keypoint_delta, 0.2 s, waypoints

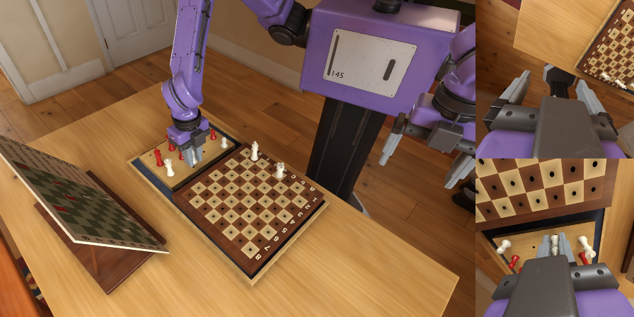R -120 575 547, 0 100 0, -70 0 -71, 19. L 307 370 333, 0 100 0, -87 0 50, 94. Camera 640, 0 72 69, 100 0 0

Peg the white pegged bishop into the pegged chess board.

R543472478486500487513500514 L501500500499499500499500500
